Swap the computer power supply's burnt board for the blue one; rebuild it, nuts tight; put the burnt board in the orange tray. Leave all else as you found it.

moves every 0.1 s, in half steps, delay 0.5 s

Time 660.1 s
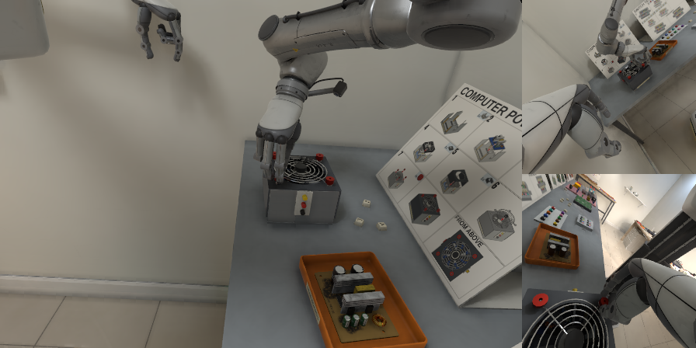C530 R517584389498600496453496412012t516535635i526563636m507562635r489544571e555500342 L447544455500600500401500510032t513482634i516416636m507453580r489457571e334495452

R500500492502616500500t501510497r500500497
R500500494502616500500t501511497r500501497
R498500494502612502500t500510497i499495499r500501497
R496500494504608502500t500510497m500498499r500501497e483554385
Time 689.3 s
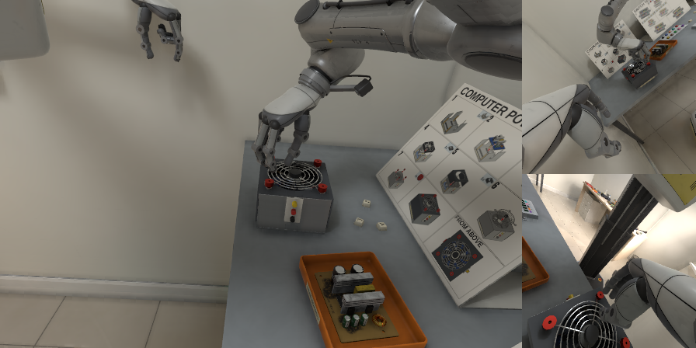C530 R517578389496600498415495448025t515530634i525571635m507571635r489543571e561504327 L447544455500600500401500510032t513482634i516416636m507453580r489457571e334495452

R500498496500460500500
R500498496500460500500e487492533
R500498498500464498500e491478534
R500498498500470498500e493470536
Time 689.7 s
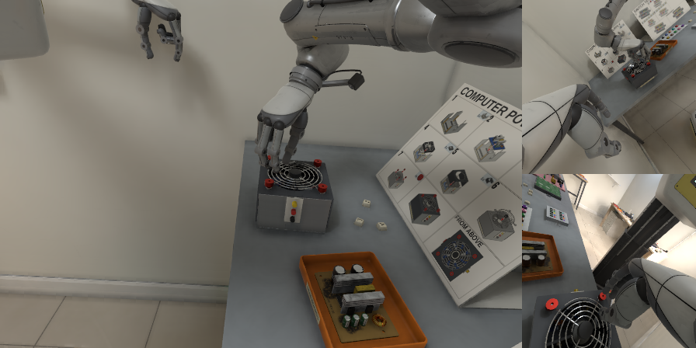C530 R517577389496600497433495426025t515530634i525571635m507571635r489543571e559503334 L447544455500600500401500510032t513482634i516416636m507453580r489457571e334495452

R500496498500480500500
R500496496500490500500
R500498496
hold
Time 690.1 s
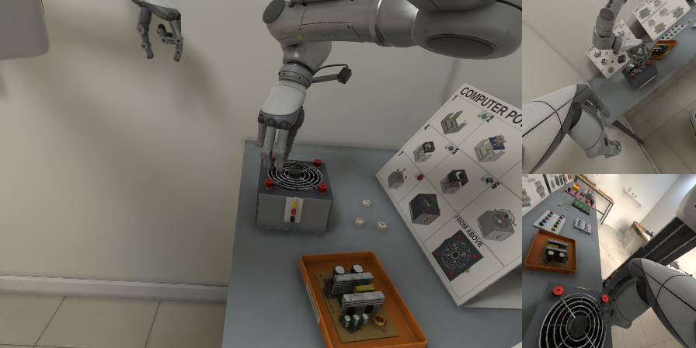C530 R517577389498600496457495410025t515530634i525571635m507571635r489543571e556501340 L447544455500600500401500510032t513482634i516416636m507453580r489457571e334495452

hold
hold
hold
R489500486
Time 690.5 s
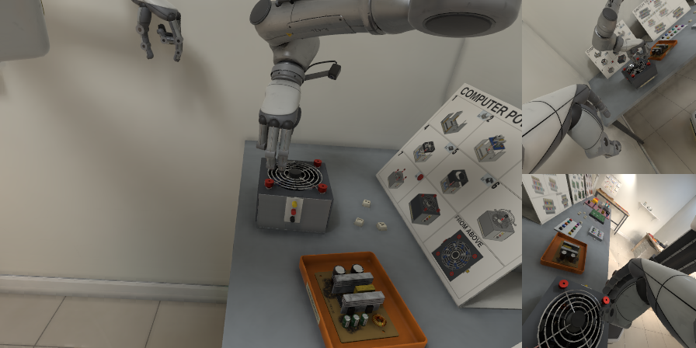C530 R517577389499600496472495404025t515530634i525571635m507571635r489543571e556497344 L447544455500600500401500510032t513482634i516416636m507453580r489457571e334495452

R479500475
R479498473
R483498479
R488498488
R496500494
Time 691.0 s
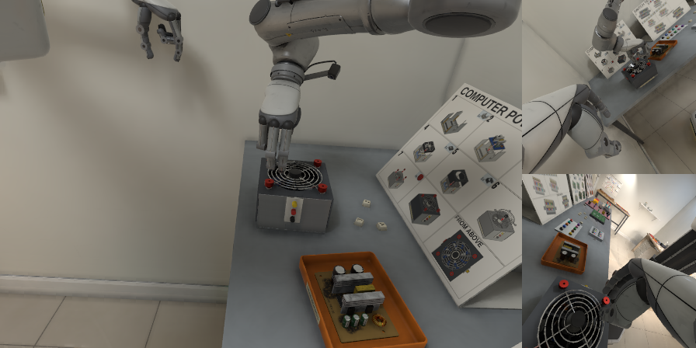C530 R517577389499600496472495404025t515530634i525571635m507571635r489543571e555497344 L447544455500600500401500510032t513482634i516416636m507453580r489457571e334495452

R500498496
hold
hold
hold
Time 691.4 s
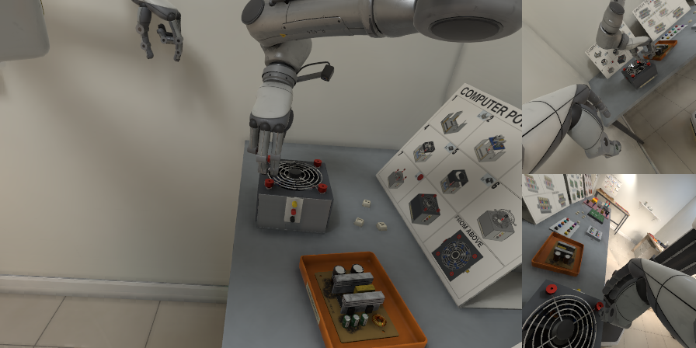C530 R513577384499600496472496404025t515530634i525571635m507571635r489543571e556498342 L447544455500600500401500510032t513482634i516416636m507453580r489457571e334495452

hold
R498516496
R498530496
R498534496
R500528496
R500516496
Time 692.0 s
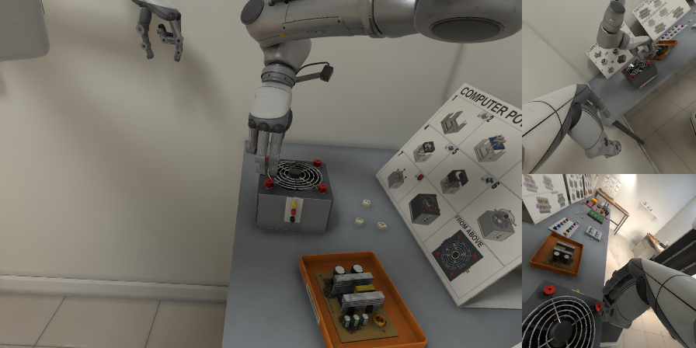C530 R513577384499600496472495404025t515530634i525571635m507571635r489543571e556498342 L447544455500600500401500510032t513482634i516416636m507453580r489457571e334495452

hold
hold
R500500498500502500500t500501500i500498500m500499500e500492504
R500502498500504500500t501504500i500495500m500495500e498496506
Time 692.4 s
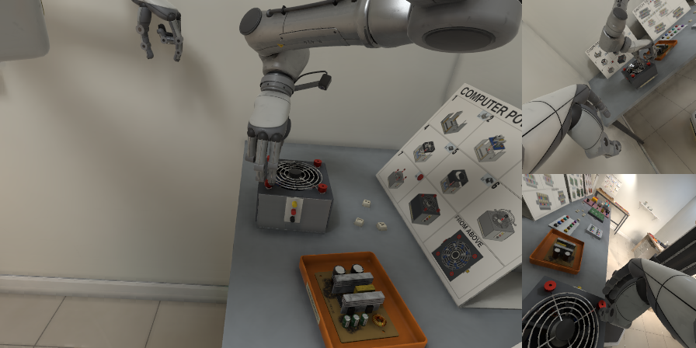C530 R512583384499600495472495404025t515530634i525571635m507571635r489543571e555502342 L447544455500600500401500510032t513482634i516416636m507453580r489457571e334495452

R500502498500506500500i500495500
R500500496500506500500i500495500m500495500
R500502494500508500500t501504500i500495500m500495500
R500502496500516500500i500495500m500495500
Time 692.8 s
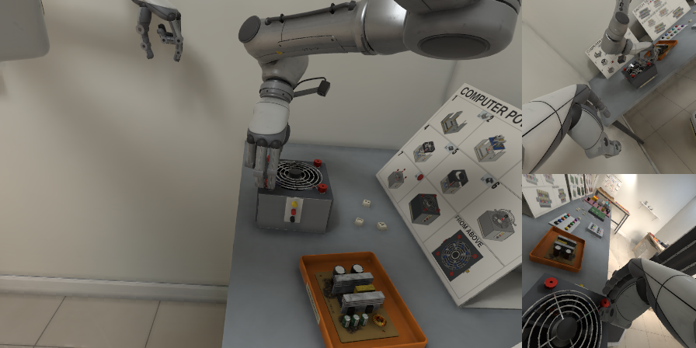C530 R512584384499600495472495404025t515530634i525571635m507571635r489543571e555503342 L447544455500600500401500510032t513482634i516416636m507453580r489457571e334495452

R500502496500536502500t501504500i500496500m500496500
R502502494500560502500t501505500i500499500
R502502494500586502500m500499500
R502502494500604500500t500504499i499497499m500499499e532508413
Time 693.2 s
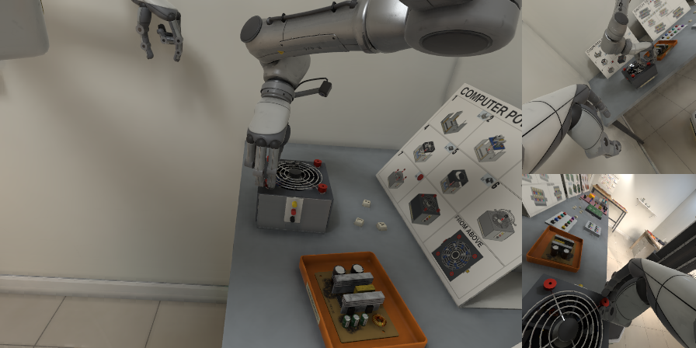C530 R512584384499600496468496405017t516532634i525565636m507566635r489543571e555502342 L447544455500600500401500510032t513482634i516416636m507453580r489457571e334495452

R502502494500614502500t501508497i499494498m500497498r500500498
R500502494502616502500t501507497r500500497
R500500494502616502500t501510497r500500497e523504383
R500500494502616502500t501512497i499495498m500496499r500500497
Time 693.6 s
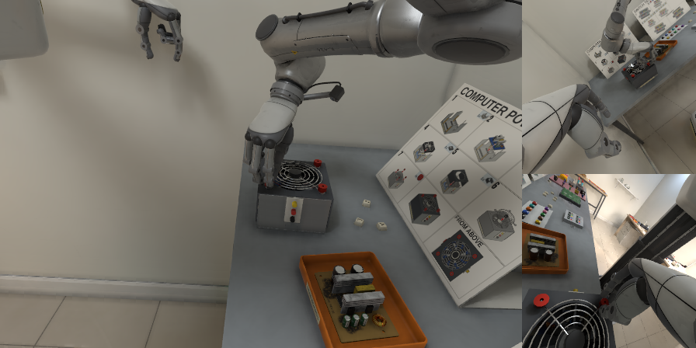C530 R512584384498600496440496420012t516534634i526563636m507562635r489543571e557503337 L447544455500600500401500510032t513482634i516416636m507453580r489457571e335495452

R502500492502616502500t502514497i498493498m500497499r500500497
R500500492502614502500t502515496i498491497r500500497
R494498492502610502500t501514496i498491497m500498499r500500497e463572384
R490496494504610502500t501509497i499495498r500501497e429616387
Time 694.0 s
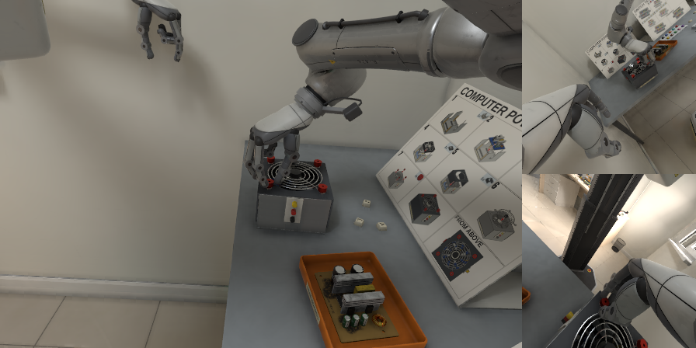C530 R512585384497600500400497498015t515530635i526563636m507560634r489544569e564504311 L447544455500600500401500510032t513482634i516416636m507453580r489457571e334495452

R492498496504612500500t500505499i500499500m500499500r500501497e394646400
R496498498504614498500t499502500r500501497
R500498500504618498500t498492503i501505502m500505503r500499502
R500500498502620498500t499495502r500499509
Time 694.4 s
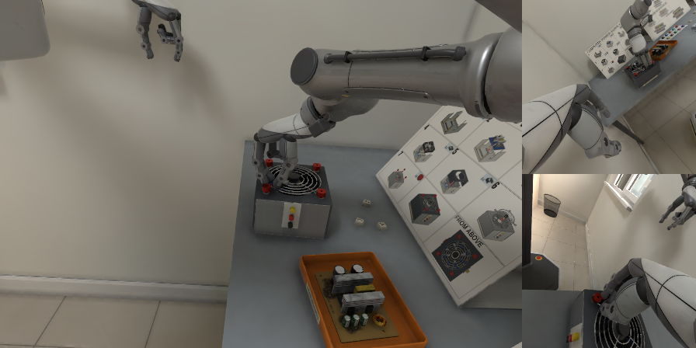C530 R513585384497600501423497563002t517540633i525557634m507557633r489544565e565506294 L447544455500600500401500510032t513482634i516416636m507453580r489457571e334495452

R498500498502618498500i500502501m500503502
R496502498500616496500t500502500i499498499m500498499r500500505e337606559
R494500498498600496500t500508498i499495498m500495498r500501497
R496500498498558496500t500500501i500502500m500501500r500500501
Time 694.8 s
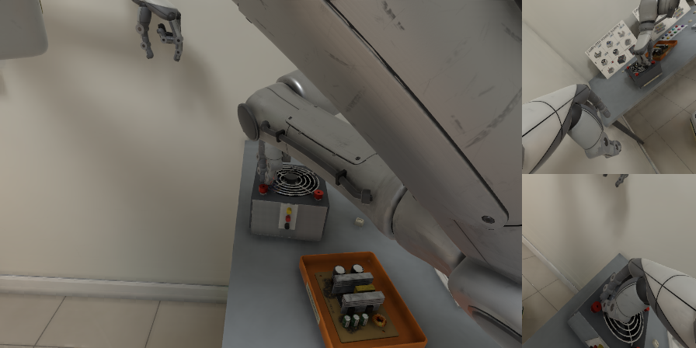C530 R512584384499600503491496600000t518544632i525556634m507556633r489545562e546533274 L447544455500600500401500510032t513482634i516416636m507453580r489457571e334495452

R498500496i501503501
R502500496500504498500m500503501
hold
Rt500499500
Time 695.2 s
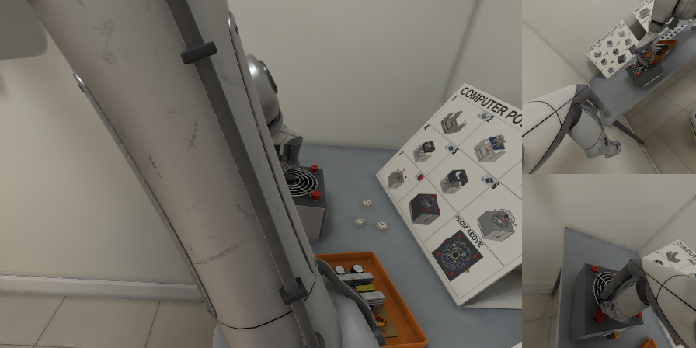C530 R513584384502600504567496574002t517542633i525558635m507560635r489543570e513559278 L447544455500600500401500510032t513482634i516416636m507453580r489457571e335496452

Ri500502501
R500498498t500499500
R500492498
R500486498
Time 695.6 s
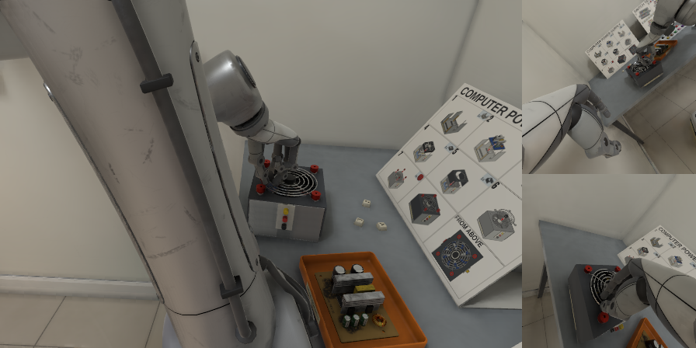C530 R513584384504600503578495562003t517541634i526560635m507561635r489543571e503564284 L447544455500600500401500510032t513482634i516416636m507453580r489457571e335496452

R500478496
R498474494i500499499
R494478490
R491484484
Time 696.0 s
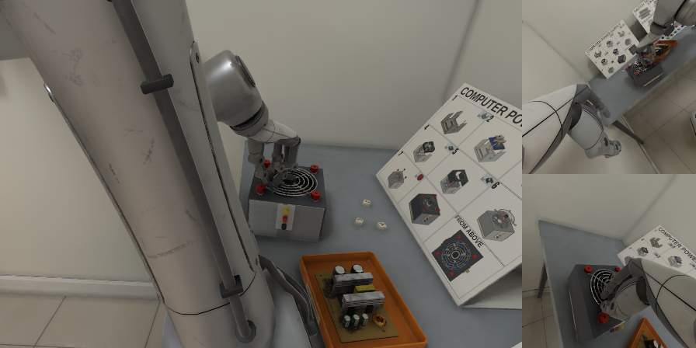C530 R512584384504600503578495562004t517541634i525561636m507560635r489543571e503564284 L447544455500600500401500510032t513482634i516416636m507453580r489457571e335496452

R487488479
R487488479
R489488484
R490490488
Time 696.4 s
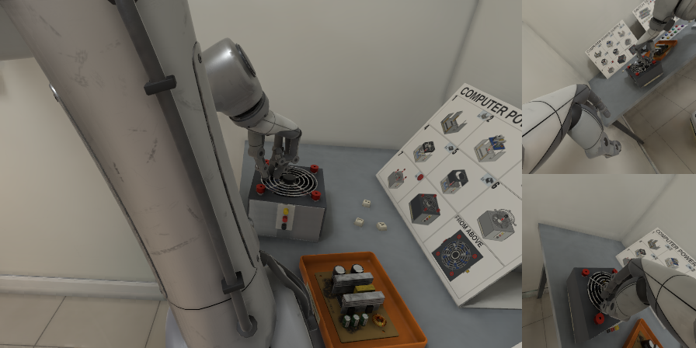C530 R512580383504600503578495562004t517541634i525561635m507560635r489543571e503564285 L447544455500600500401500510032t513482634i516416636m507453580r489457571e335496452

R494494492
R498498494
hold
hold
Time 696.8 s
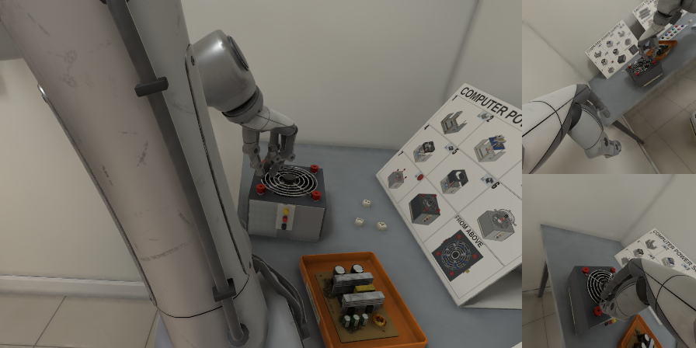C530 R510577380504600503578495562004t517541634i525560635m507560635r489543571e501564283 L447544455500600500401500510032t513482634i516416636m507453580r489457571e335496452

hold
hold
hold
R498498496500490500500t500497500i500503500m500503500
R498498496500472500500t499494500i500507500m500507500e539484480
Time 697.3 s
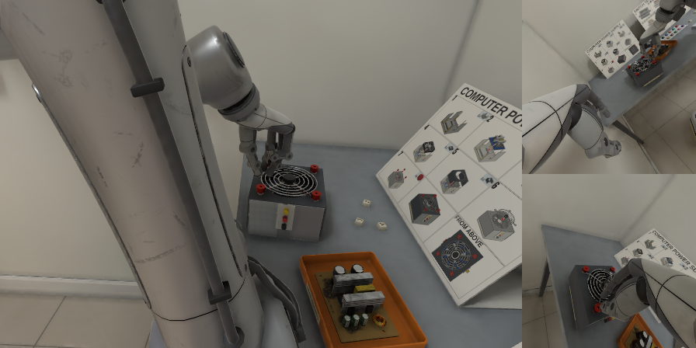C530 R509577379504600503578495562004t517541634i525560635m507560635r489543571e500564283 L447544455500600500401500510032t513482634i516416636m507453580r489457571e335496452

R500498496500442500500t498491500i500510500m500510500
R502500496500414502500t499492500i500508501m500508500
R502498496500400502500e640412442
R500498496502398502500
R500496498502396502500
R500496498500396504500
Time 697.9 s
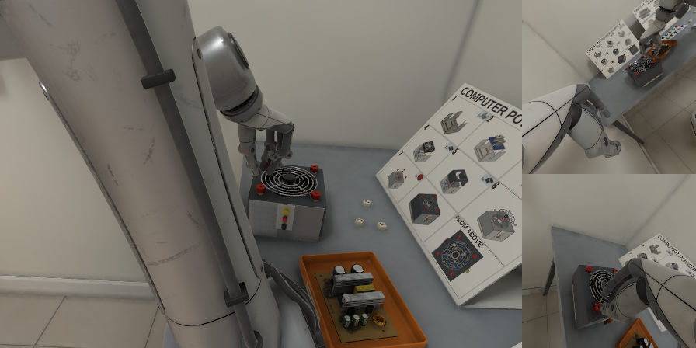C530 R508576379504600503569495572012t516537634i525565635m507565635r489543571e504563281 L447544455500600500401500510032t513482634i516416636m507453580r489457571e335496452

R502496498500398504500
R502496498500398504500
R502496498500398504500
R502496498500398504500e570388601
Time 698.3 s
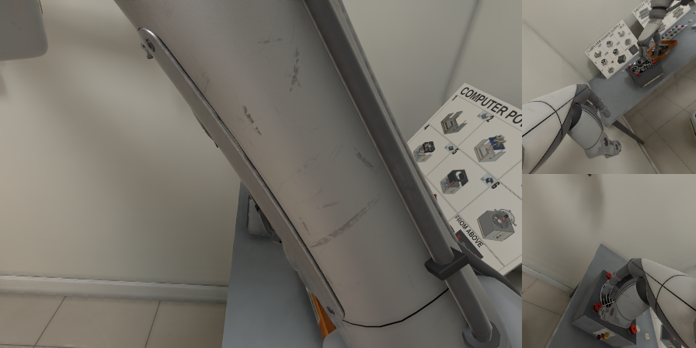C530 R508577379502600504506496600025t515531634i525571636m507571635r489543571e529547270 L447544455500600500401500510032t513482634i516416636m507453580r489457571e335496452

R502496500500398504500
R500494500498396504500e519462613
R498494500498396502500
R496494500498396502500
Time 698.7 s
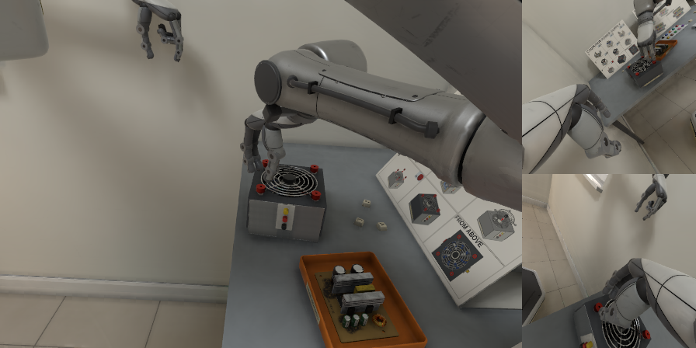C530 R508577378499600503430497571025t515530634i525571636m507571635r489543571e560513281 L447544455500600500401500510032t513482634i516416636m507453580r489457571e335496452

R498496500496396500500
R498498500496396500500
R498498500496396500500
R498498500498400498500e472490603
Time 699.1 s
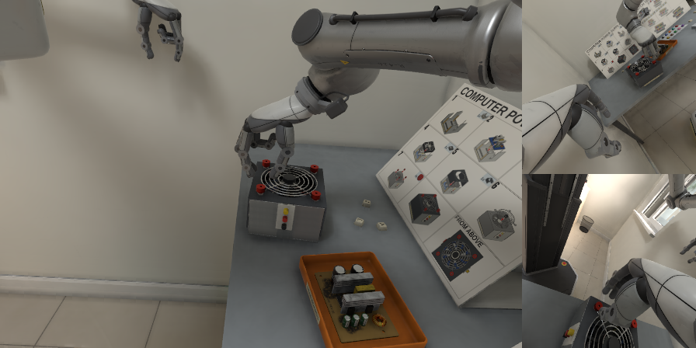C530 R509577378497600502401496515025t515530634i525571636m507571635r489543571e566503297 L447544455500600500401500510032t513482634i516416636m507453580r489457571e335495452

R498496500498422498500
R498500498498448498500
R500516498498472498500
R500530496
